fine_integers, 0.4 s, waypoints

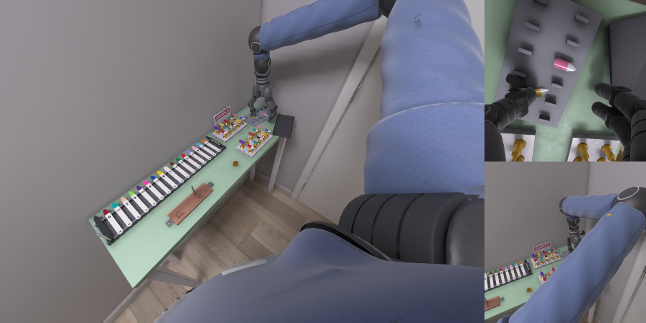R 794 -468 38, -8 -5 -100, -83 -55 10, 80, tips 0 -52 177, 15 51 178, -15 51 178. Base. Camera 127 -39 572, 58 -27 -77, -42 -91 0
79387,-46804,3805,26899,-14474,-759,8037,0,-5221,17658,1517,5065,17808,-1517,5066,17786,0,0,0

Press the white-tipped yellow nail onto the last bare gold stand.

79543,-46901,3753,27375,-13514,-779,8058,0,-5155,17662,1517,5058,17815,-1517,5089,17789,-1,-4,0
